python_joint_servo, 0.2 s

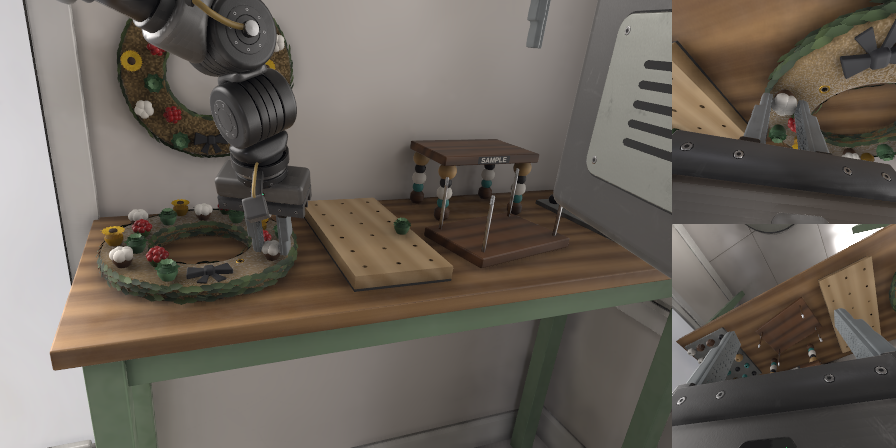R joints 145 -5 -131 104 -33 43 -159, 456 -15 334, 0 0 -100, 0 100 0, 110. L joints 88 57 -112 115 -52 -24 126, 502 348 49, 34 -8 -94, 25 97 0, 28. Torso joints 741. Camera -120 323 328, 92 -10 -37, -8 -100 5
right.servo_j([2.522, -0.083, -2.291, 1.810, -0.569, 0.755, -2.780])
right.gripper.move(0.110)
left.servo_j([1.533, 0.998, -1.956, 2.006, -0.909, -0.417, 2.202])
left.gripper.move(0.028)
torso.move(0.741)

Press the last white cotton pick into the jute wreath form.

right.servo_j([2.527, -0.080, -2.288, 1.816, -0.569, 0.755, -2.778])
left.servo_j([1.549, 1.003, -1.951, 2.023, -0.934, -0.409, 2.221])
left.gripper.move(0.018)
